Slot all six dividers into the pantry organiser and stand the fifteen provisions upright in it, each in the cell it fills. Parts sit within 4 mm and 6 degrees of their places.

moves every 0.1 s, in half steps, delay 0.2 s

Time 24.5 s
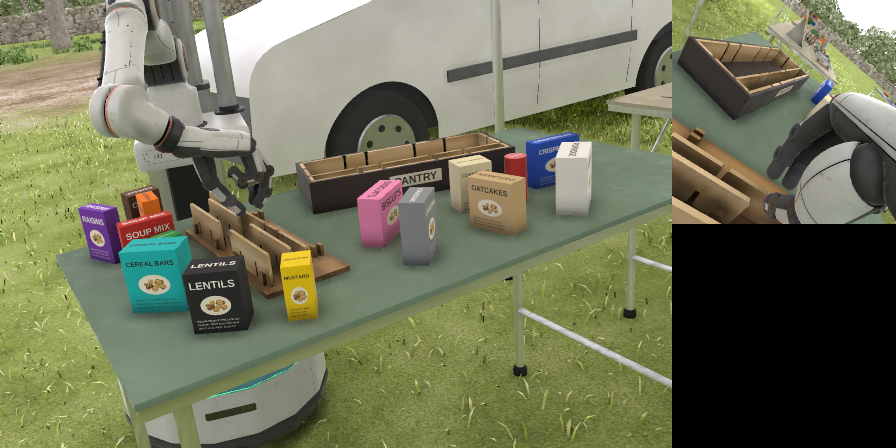C520 R445600560523597512584475548014t521549677i534584678m509584678r486558594l470556584e393509627

hold
R498498504
hold
R500498503
hold
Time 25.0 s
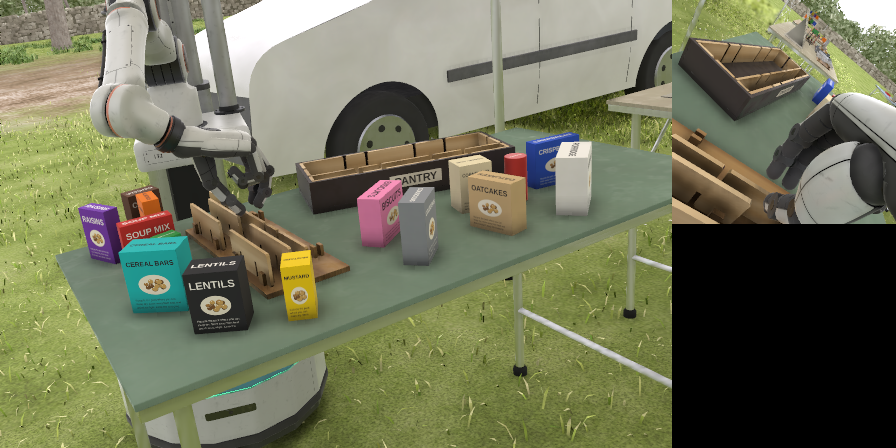C520 R445601560522597512584475548014t521549677i534584678m509584678r486558594l470556584e393509627

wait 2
R500504503
R501510504
R501518504
R504526504
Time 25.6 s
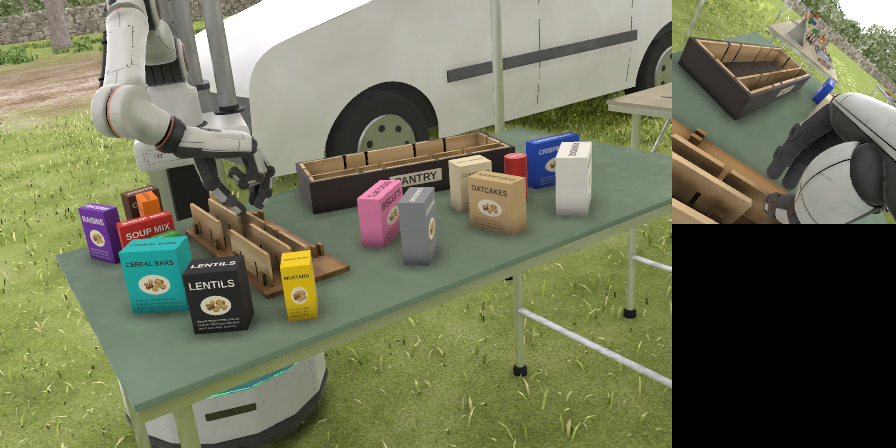C520 R445602561522597512584475548014t521549677i534584678m509584678r486558594l470556584e393509627

R504530504
R504528504
R501520504
R500512503
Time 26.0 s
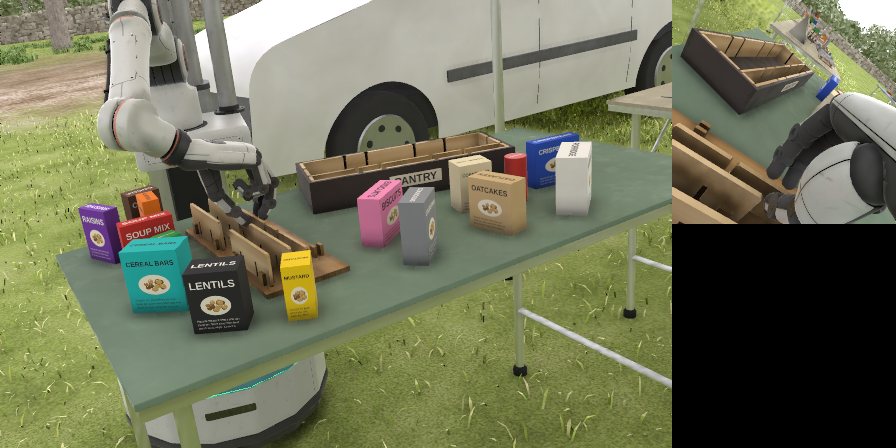C520 R446608561522597513584475548014t521549677i534584678m509584678r486558594l470556584e394512626

R500504503
hold
hold
Rt500504500i500499501m500498501
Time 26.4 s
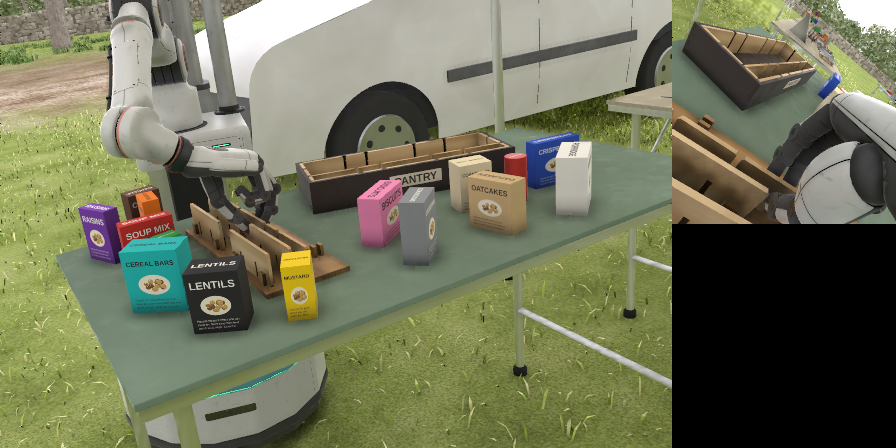C520 R446610561522597512584475548014t521549677i534584678m509584678r486558594l470556584e394513626

Rt500506500i500497501m500496501
Rt500506500i500496500m500495500
Rt500506500i500494500m500494500
Rt500501499i500494499m500499499
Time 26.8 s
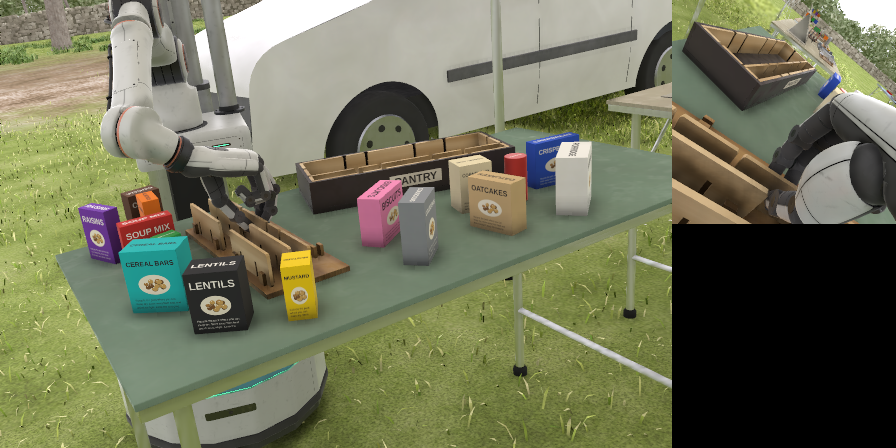C520 R446610561522597512584475548006t521554677i534581678m509581679r486558594l470556584e394513626

Rt500502499i500499499m500498499
Rt501510496i499497498m500495497r500500499l500500499
Rt502519494i498494498m500492497r500500496l501500496
Rt503524492i498490497m499490495
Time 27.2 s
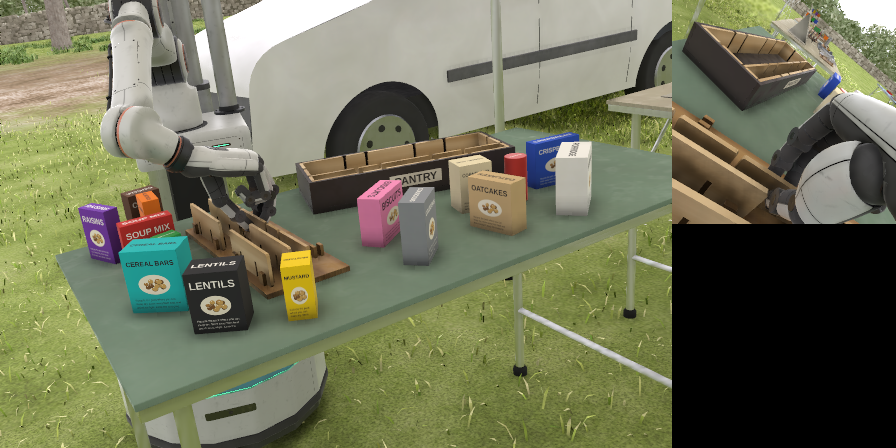C520 R446610561522597512584475548003t521554677i534579678m509579678r486558594l470556584e394513626

Rm499490495r500500496l501501496
Rt502521492m499489495r500500496l501501496
Rr500500496
Rr500501496l500501497
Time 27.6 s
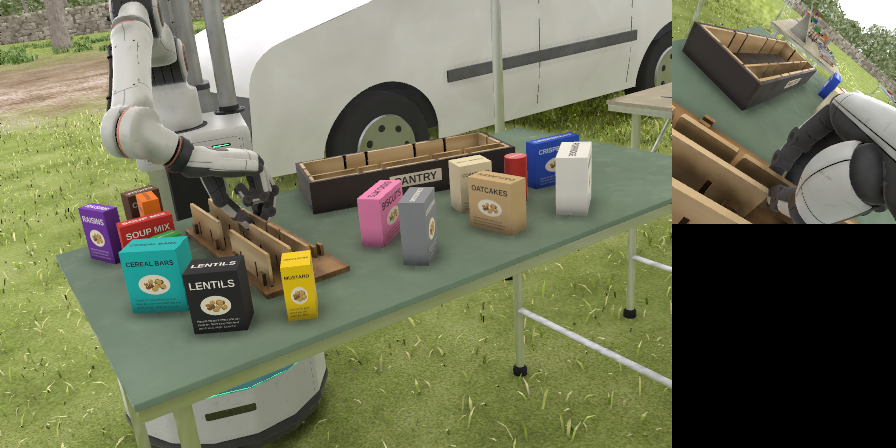C520 R446610561522597512584475548001t521556676i534578678m509579678r486557588l470556579e394513626

Rr500501496l500501497
R500496503499500501500
R503492503497500506500r499501496l500501497
R507488504496500510500
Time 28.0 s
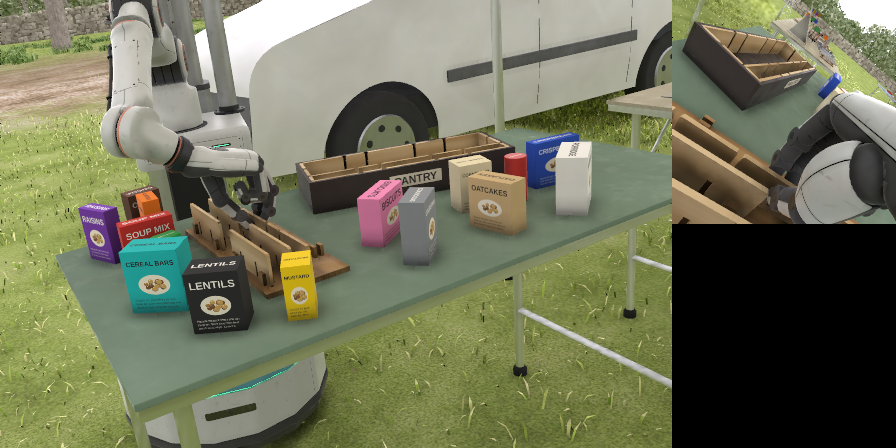C520 R446610561521597512584476548001t521556676i534578678m509578678r486558583l470558575e394512626

R508482506493500513500
R507480507491500514500r500502498l500501499
R507478507493500513500
R506474506494500508500
